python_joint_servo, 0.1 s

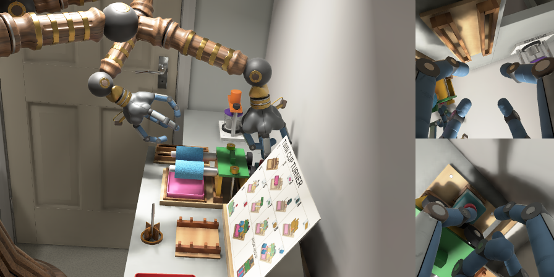R joints -40 96 111 58 -103 -63 75, 916 -43 149, 23 -1 -97, 0 -100 1, 44, tips 0 -32 179, 35 0 179, 0 32 179, 26 0 113. L joints 25 106 -141 141 -160 93 -100, 608 199 129, 82 19 -54, -40 86 -31, 76, tips 0 48 178, 48 0 178, 0 -48 178, -47 0 179. Torso joints 363. Base. Camera 635 -1332 826, 7 90 -43, 100 -3 9
right.servo_j([-0.706, 1.668, 1.932, 1.009, -1.798, -1.092, 1.304])
right.gripper.move(0.044)
right.move_thumb(0.000, -0.032, 0.179)
right.move_index(0.035, 0.000, 0.179)
right.move_middle(0.000, 0.032, 0.179)
right.move_ring(0.026, 0.000, 0.113)
left.servo_j([0.445, 1.856, -2.453, 2.453, -2.799, 1.622, -1.751])
left.gripper.move(0.076)
left.move_thumb(0.000, 0.048, 0.178)
left.move_index(0.048, 0.000, 0.178)
left.move_middle(0.000, -0.048, 0.178)
left.move_ring(-0.047, 0.000, 0.179)
torso.move(0.363)
base.move(0.000, 0.000, 0.000)

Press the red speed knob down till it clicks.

right.servo_j([-0.692, 1.654, 1.934, 0.985, -1.797, -1.105, 1.312])
right.move_index(0.034, 0.000, 0.179)
right.move_middle(0.000, 0.031, 0.179)
left.servo_j([0.445, 1.856, -2.454, 2.453, -2.800, 1.622, -1.750])
left.move_thumb(0.000, 0.047, 0.178)
left.move_index(0.048, 0.001, 0.178)
left.move_ring(-0.048, 0.000, 0.179)
